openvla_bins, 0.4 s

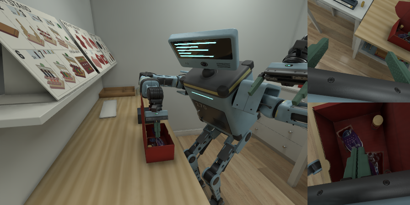R 19 162 689, 7 100 -5, -99 6 -14, 1. L 376 -22 438, -64 76 -8, -43 -27 86, 110. Base. Camera 478, -1 -93 -35

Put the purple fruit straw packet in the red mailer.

127 161 141 128 128 129 0 128 128 128 128 128 128 255 128 128 128
